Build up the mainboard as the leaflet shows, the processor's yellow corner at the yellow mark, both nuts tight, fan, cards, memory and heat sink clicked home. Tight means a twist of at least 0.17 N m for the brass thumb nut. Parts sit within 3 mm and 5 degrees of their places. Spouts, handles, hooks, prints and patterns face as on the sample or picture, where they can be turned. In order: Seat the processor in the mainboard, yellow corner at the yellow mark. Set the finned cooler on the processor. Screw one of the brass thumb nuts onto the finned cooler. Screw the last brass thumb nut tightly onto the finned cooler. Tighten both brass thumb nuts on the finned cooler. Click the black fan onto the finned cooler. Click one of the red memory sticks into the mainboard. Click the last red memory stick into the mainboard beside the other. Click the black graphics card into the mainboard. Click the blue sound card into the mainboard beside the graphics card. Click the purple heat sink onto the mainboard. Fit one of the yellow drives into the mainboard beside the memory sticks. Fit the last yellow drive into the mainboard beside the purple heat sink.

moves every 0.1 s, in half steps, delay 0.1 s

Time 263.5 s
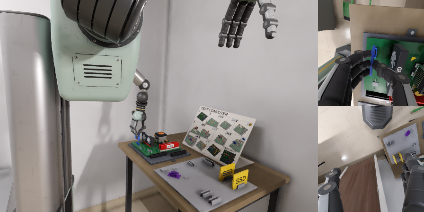C510 R552476368499600500479500598126t500425645i523574647m500574647r477574647e521402296 L470599542490599493584512554000t500510644i523494646m500494646r477494646e430472527

hold
hold
Lt500462471i500524487r500525486
hold
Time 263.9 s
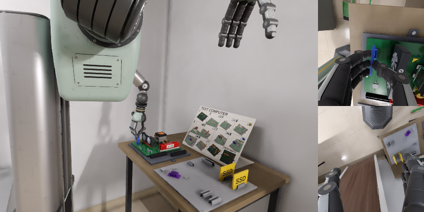C510 R551475367499600500479500598126t500425645i523574647m500574647r477574647e521402296 L469599542490599494584512554000t500510644i523494646m500494646r477494646e431473527

L503498500500502500500
L506498501499502498500
L504498499
L504498499499502498500
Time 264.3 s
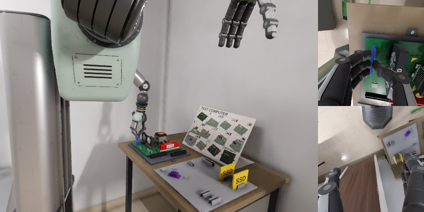C510 R552476368499600500479500598126t500425645i523574647m500574647r477574647e521402296 L471599542491599493584512553000t500510644i523494646m500494646r477494646e431473527

L502502499
L499506498
L499506498
L499506498
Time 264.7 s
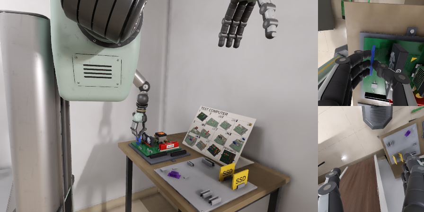C510 R552476368499600500479500598126t500425645i523574647m500574647r477574647e521402296 L471601543491599493585512552000t500510644i523494646m500494646r477494646e432473527

L498506497
L498508497
L499510498
L499512498
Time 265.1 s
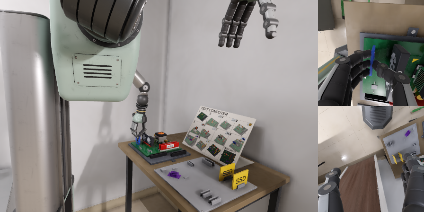C510 R552476367499600500479500598126t500425645i523574647m500574647r477574647e521402296 L471601543491599493584512552000t500510643i523494646m500494646r477494646e433474528

L497512500
hold
hold
L497514500
L497518500
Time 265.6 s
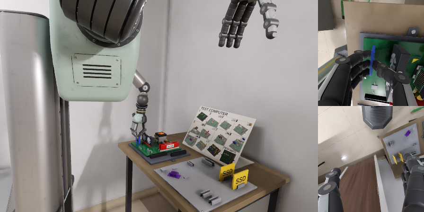C510 R552476367499600500479500598126t500425645i523574647m500574647r477574647e521402297 L471602543491599493584511552000t500510643i523494646m500493646r477494646e433474528

L497518500
L496520498
L496522498
L497524500
